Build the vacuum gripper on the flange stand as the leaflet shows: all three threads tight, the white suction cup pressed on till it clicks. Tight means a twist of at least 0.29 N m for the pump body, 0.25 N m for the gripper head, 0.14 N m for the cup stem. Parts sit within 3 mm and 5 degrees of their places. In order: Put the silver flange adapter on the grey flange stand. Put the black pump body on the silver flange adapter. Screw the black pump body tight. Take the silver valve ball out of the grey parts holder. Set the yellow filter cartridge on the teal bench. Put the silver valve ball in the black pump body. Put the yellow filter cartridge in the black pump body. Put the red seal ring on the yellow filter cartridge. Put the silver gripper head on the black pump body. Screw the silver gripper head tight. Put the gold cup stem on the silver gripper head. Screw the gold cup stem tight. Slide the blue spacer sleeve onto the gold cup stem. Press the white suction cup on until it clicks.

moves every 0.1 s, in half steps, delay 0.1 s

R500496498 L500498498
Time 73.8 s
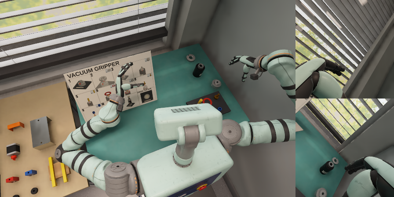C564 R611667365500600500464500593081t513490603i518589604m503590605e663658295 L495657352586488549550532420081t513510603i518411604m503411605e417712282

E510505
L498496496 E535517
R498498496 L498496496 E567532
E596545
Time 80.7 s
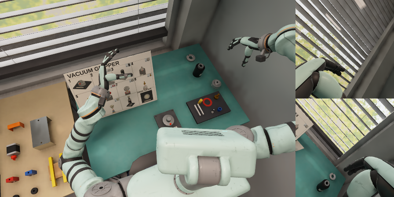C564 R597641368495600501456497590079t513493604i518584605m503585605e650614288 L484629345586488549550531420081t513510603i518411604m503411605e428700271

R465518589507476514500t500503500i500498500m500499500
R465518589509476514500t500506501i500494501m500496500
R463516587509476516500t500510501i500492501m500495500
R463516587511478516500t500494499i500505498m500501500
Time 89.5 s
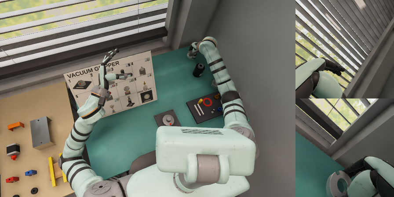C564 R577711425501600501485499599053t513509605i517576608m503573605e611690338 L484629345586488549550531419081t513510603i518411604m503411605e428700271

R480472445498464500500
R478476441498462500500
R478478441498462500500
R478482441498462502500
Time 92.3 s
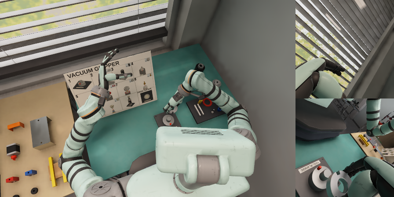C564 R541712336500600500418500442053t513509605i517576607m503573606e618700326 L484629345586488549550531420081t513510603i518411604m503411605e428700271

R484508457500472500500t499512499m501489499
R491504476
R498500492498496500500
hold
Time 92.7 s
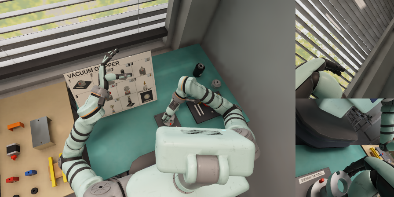C564 R538714328500600500431500428053t513509605i517576607m504574606e614702327 L484629345586488549550531420081t513510603i518411604m503411605e428700271

hold
hold
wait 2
R500498500
hold
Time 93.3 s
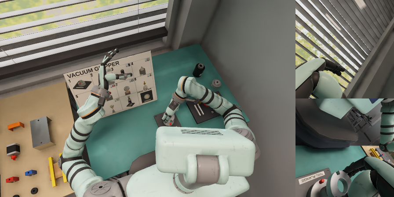C564 R538715328500600499432499427053t512509605i517576607m504574606e613702327 L484629345586488549550531420081t513510603i518411604m503411605e428700271

hold
hold
R504508498502500502500t501512499
R508520498502500504500
R508522498502500504500
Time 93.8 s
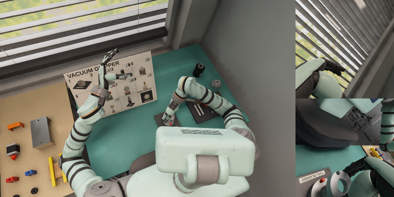C564 R538716328499600500432499427053t513509605i517576607m504574606e614703326 L484629345586488549550531420081t513510603i518411604m503411605e428700271

R506522498502500504500
R504524498
R500524498
R500522498
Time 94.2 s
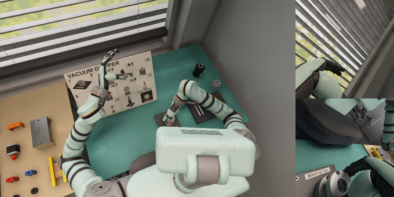C564 R539722328496600500432498427053t514509605i517576607m504573606e615707320 L484629345586488549550531420081t513510603i518411604m503411605e428700271

R500520498e493516482
R500512498
hold
hold
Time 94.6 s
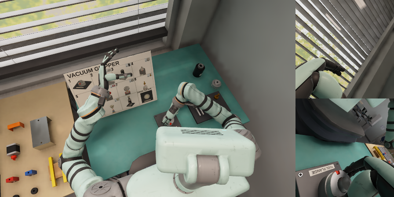C564 R539726328497600501432498427053t514509605i517576607m504573606e614710317 L484629345586488549550531420081t513510603i518411604m503411605e428700271

R500498498
Rt499509499i500499500m500492499
R500498498500502500500t500503500m500497500
R500498498500504500500t500499500i500501500m500501500
Rt500499500i500502500m500501500
R500492498t500498500i500503500m500502500
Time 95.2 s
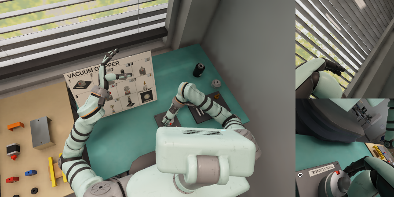C564 R539726328497600501431498428054t513508605i517576607m504574606e614710317 L484629345586488549550531420081t513510603i518411604m503411605e428700271

R500472498t500498500i500503500m500502500
R504454504500502500500t500493500i500504499m500506500
R521452531500508500500t500491500i500506499
R538460561498516500500i500507498e527466519
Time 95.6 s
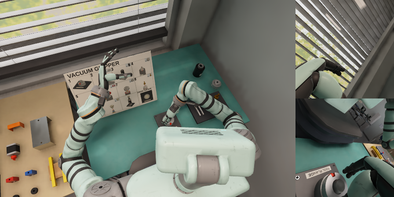C564 R539721328497600501430498429061t513505605i517579607m504577606e615707321 L484629345586488549550531420081t513510603i518411604m503411605e428700271

R549472576498520500500t499496500e528470511
R553478582500520498500i500502499m499501499e528470509
R555480584500520498500i500499500e524470511
R553480584500522498500i500498500e520470513
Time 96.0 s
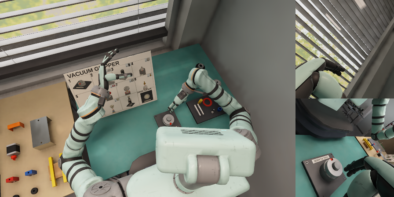C564 R550714344497600500421498439073t513497605i518585605m504581606e622700324 L484629345586488549550531420081t513510603i518411604m503411605e428700271

R551480584502522498500i500497500e517470515
R553480584502522498500i500497500e511470518
R553482584502522498500e505472518
R553482584502520498500e499472522
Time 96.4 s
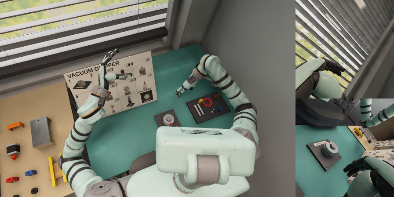C564 R562710364498600499412498453072t513497605i517582605m503582605e626693327 L484629345586488549550531420081t513510603i518411604m503411605e428700271

R553484584502522498500e493474524
R553486586502522498500e487474526
R553488586502522496500e481472531
R553492584502522496500
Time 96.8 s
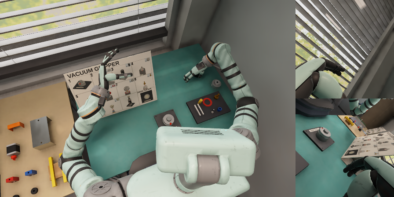C564 R574707383498600499405498468071t513497605i517581605m503582605e626687332 L484629345586488549550531420081t513510603i518411604m503411605e428700271

R553498584502522498500
R551506582504520498500
R540510567504516496500
R528510545502512496500
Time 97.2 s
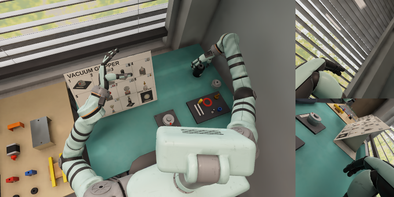C564 R587708402498600499401498484071t513497605i517581605m503582605e620680339 L484629345586488549550531420081t513510603i518411604m503411605e428700271

R513504522502508496500
hold
hold
hold
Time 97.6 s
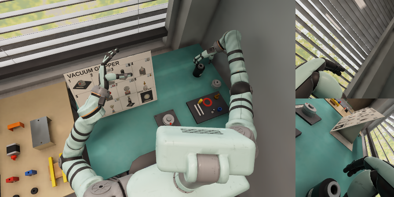C564 R591709409500600500400500490071t513497605i517581605m503582605e616676343 L484629345586488549550531420081t513510603i518411604m503411605e428700271

hold
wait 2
R498496496
hold
hold
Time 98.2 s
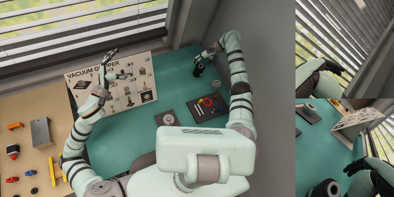C564 R591709409500600500400500490071t513497605i517581605m503582605e616677343 L484629345586488549550531420081t513510603i518411604m503411605e428700271

R500514496
R500530496
R500536496500498500500
R500534496
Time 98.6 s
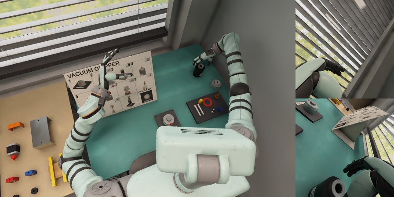C564 R591714409500600500401500490071t513497605i517581605m503582605e615678342 L484629345586488549550531420081t513510603i518411604m503411605e428700271

R500528496
R498520496502500500500
R498510496
hold
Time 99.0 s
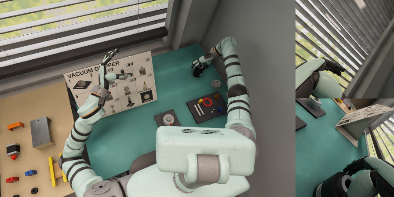C564 R591721409500600500401500489071t513497605i517581605m503582605e614681342 L484629345586488549550531420081t513510603i518411604m503411605e428700271

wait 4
R500494496
hold
hold
hold
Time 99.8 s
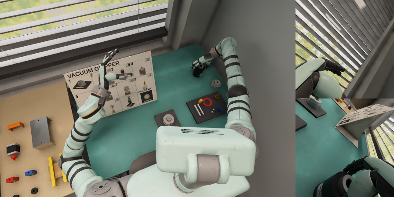C564 R591721408500600501401500489071t513497605i517581605m503582605e614681341 L484629345586488549550531420081t513510603i518411604m503411605e428700271

Rt500504500i500496500m500495500
hold
Ri500496500m500495500
Rt500503500i500496500m500495500
Rt500503500i500496500m500495500
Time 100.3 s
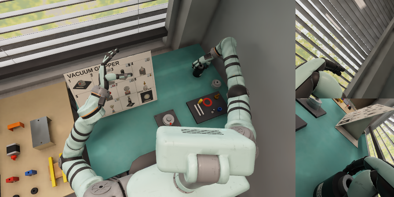C564 R591721409500600501401500489063t513501605i517576605m503576605e614681341 L484629345586488549550531420081t513510603i518411604m503411605e428700271

Rt500503500i500496500m500495500
Rt500503500i500496500m500495500
Rt500503500i500496500m500498500
Rt500503500i500495500m500501500
Rt500503500i500495500m500501500
Ri500498500m500498500
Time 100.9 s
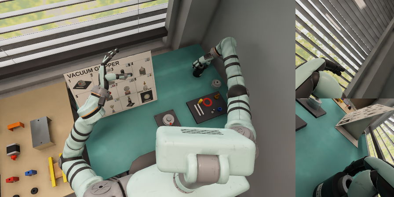C564 R591721408500600501401500489052t513506605i518570606m503571605e614681341 L484629345586488549550531420081t513510603i518411604m503411605e428700271

Rt500508500i500495500m500496500
Rt501513499i500492499m500494499
hold
R500488498t501514499i500490499m500494499
R500474498
R500464496
R498460494
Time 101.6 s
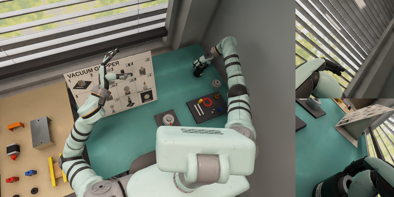C564 R591719409500600500401500490050t513507605i518569605m503570605e614680342 L485629345586488549550531419081t513510603i518411604m503411605e428700271

R498464496
R498478496
hold
hold
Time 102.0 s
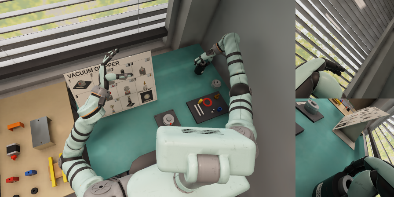C564 R591713409500600501401500489050t513507605i518568605m503570605e616678342 L484629345586488549550531420081t513510603i518411604m503411605e428700271

hold
R498488496 L500492494
R498476496e494478502 L500480494e510490500
R500460496e492456500 L500464494e518476495
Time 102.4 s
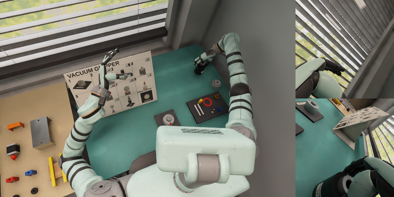C564 R591713409500600501401500489050t513507605i518568605m503570605e616678342 L485628345586488549550531419081t513510603i518411604m503411605e428700271

R500448494e492442500 L500452492e516462495
R500442494e492442500 L500446492e512456500
R498448496e488446502 L498452496e510458498
R498458498e486450501 L496460498e510462494
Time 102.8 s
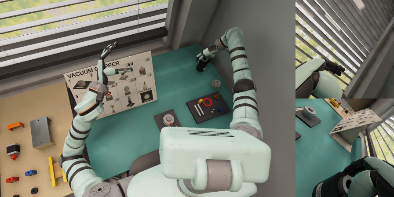C564 R591703408500600501401500489050t513507605i518568605m503570605e615667342 L485618344586488549550532420081t513510603i518411604m503411605e431692272

R498458498e488452500 L496460498e508464494
R498458496e488454500 L498462498e508464494
R498460496e488454500 L500464498e508464492
R498460496e486452501 L500462496e508464494
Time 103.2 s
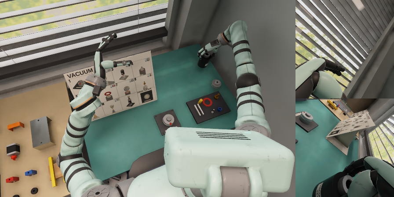C564 R591694409500600500401500489050t513507605i518568605m503570605e613657342 L485610345586488549550531419081t513510603i518411604m503411605e433684271

R500462494e484454503 L498466496e508466492
R498472496e484458501 L496478498e509474486
R498488496e486476503 Le508488490
hold
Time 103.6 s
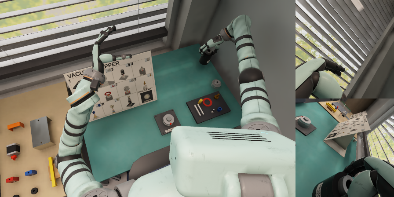C564 R591688409500600500401500489050t513507605i518568605m503570605e610647342 L485603345586488549550532420081t513510603i518411604m503411605e435676268

hold
hold
hold
B498500500
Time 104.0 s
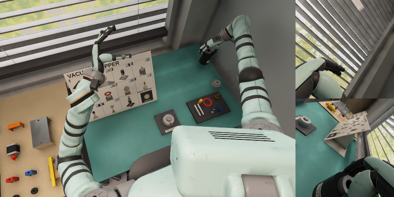C564 R591688409500600500401500489050t513507605i518568605m503570605e610646342 L484604345586488549550531419081t513510603i518411604m503411605e435676268

R498492494 B490500500
B475499499
B461497498
B452496498
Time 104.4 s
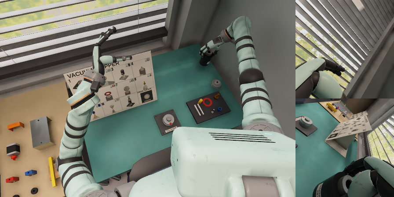C564 R592689406500600500401500489050t513507605i518568605m503570605e612647336 L485605343586488549550531419081t513510603i518411604m503411605e437676263

B450496498
B454497498
B464498498
B479499499
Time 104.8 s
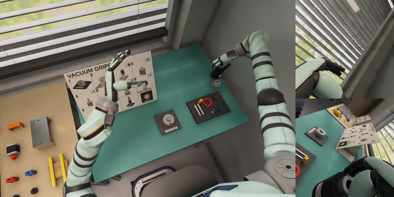C564 R605687382500600501400500490050t513507605i518568605m503570605e622647317 L498602318587488548550532419081t513510603i518411604m503411605e446676244

hold
hold
hold
hold
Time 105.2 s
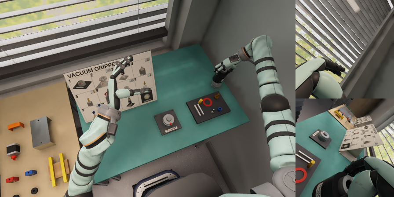C564 R605688379500600500400500490050t513507605i518568605m503570605e623646312 L498604317587488549550531419081t513510603i518411604m503411605e448676240

hold
hold
Rt499514499i499491499m501494499
hold
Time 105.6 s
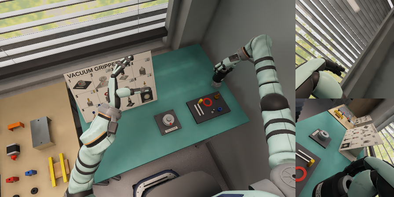C564 R606688379500600501400500490050t513507605i518568605m503570605e624647312 L499603316587488548550532419081t513510603i518411604m503411605e448676240

hold
hold
R485480485500494500500
R468470467500486500500
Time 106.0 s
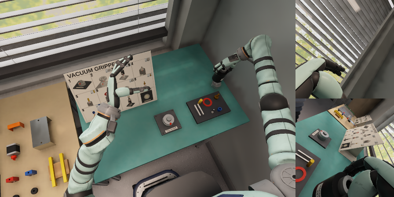C564 R605688380500600500400500490050t512507605i518568605m504570605e624646312 L498604317587488549550531419081t513510603i518411604m503411605e448676240

R448482450500476500500
R431500439500468500500
R423510437500466500500
R421516438498466500500t501514499
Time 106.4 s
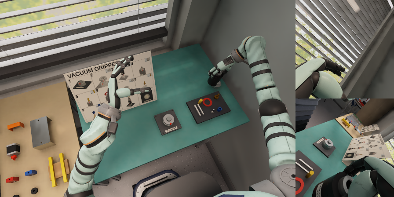C564 R595686370501600501404501473050t512507605i518568605m504570605e625654309 L499603316587488548550532419081t513510603i518411604m503411605e448676240

R421520438498466502500
R425522437498466502500
R425522435498466502500
R425522435498464502500
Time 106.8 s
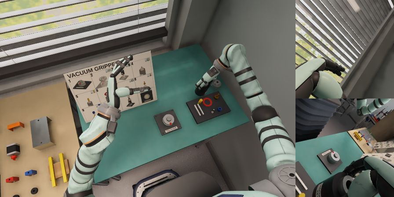C564 R577691358501600501414501449050t512507605i518568605m504570605e622661306 L498604317587488548550531419081t513510603i518411604m503411605e448676240

R423522437498464500500e456524496
R423520437500466500500e452524494
R423518437500466500500e452520494
R425518437498466500500
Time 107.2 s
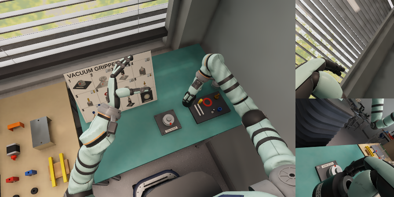C564 R560697345501600501430501428050t513507605i518568605m504570605e614667305 L498603316587488549550531419081t513510603i518411604m503411605e448676240

R427518439498468502500
R431514443500470502500
R444510453500474500500
R462504466500482500500
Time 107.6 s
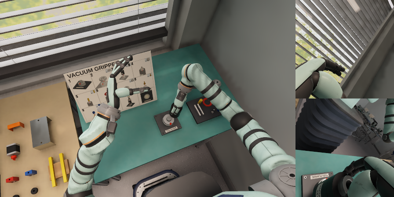C564 R544702332500600500451501413050t513507605i518568605m504570605e603670304 L498603316587488549550531419081t513510603i518411604m503411605e448676240

R481500483500492502500
hold
hold
Rt502514499i499491499
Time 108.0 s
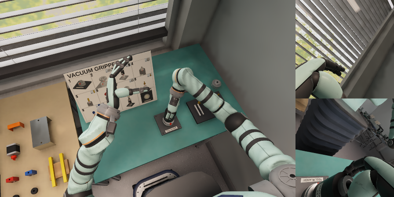C564 R538703328500600500458500409050t513507605i518568605m504570605e599671303 L498603316587488548550531419081t513510603i518411604m503411605e448676240

R502494498500500500500
hold
R502500496
R502510494
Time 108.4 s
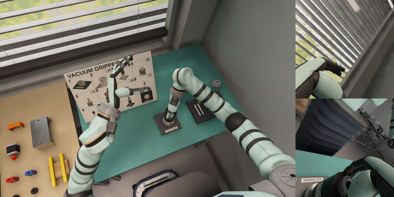C564 R538703328500600500458500409050t514507605i517568605m504570605e599671303 L498603316587488549550531419081t513510603i518411604m503411605e448676240

R502516494
R502514496e490512490
R502508498e490510492
R502502498t499514498m500495499
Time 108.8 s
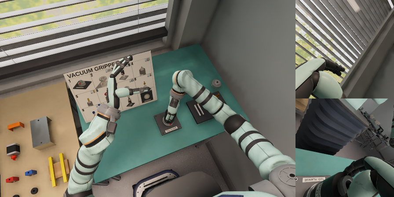C564 R539707327500600500458500409050t514507605i517568605m504569605e598673301 L498603316587488549550531419081t513510603i518411604m503411605e448676240

hold
hold
hold
Rt497514499e504490508
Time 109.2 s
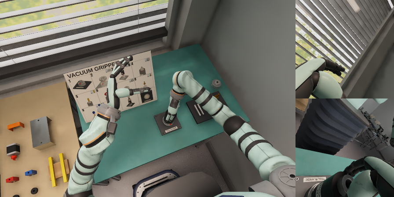C564 R539708327500600500458500409050t515507604i517569605m503569605e598674301 L498603316587488548550531419081t513510603i518411604m503411605e448676240

Re517474521
Re525460531
R498496500500500500500e526454535
Re522450533
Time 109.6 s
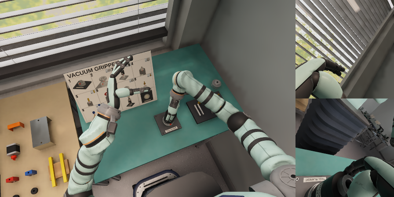C564 R539708327500600500458500409050t514507604i517568605m503569605e602669305 L498603316587488549550531419081t513510603i518411604m503411605e448676240

Re517446531
R500498500500508500500e517458521
R500498500500526500500
R498498500500548500500
